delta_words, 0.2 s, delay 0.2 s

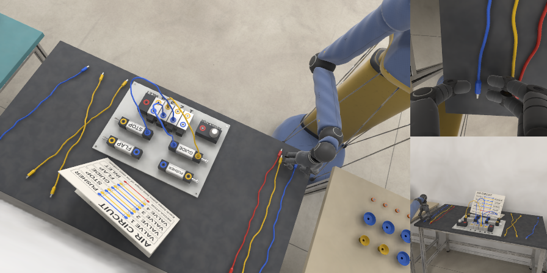R 553 1230 288, 0 100 1, -91 0 41, 30, tips 0 -27 159, 15 26 160, -15 26 160. Base. Camera 1251, 10 94 32, 99 -10 0

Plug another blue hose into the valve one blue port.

R right 1 down 17 tipaway 0 close 5t500502500i500497500m500497500
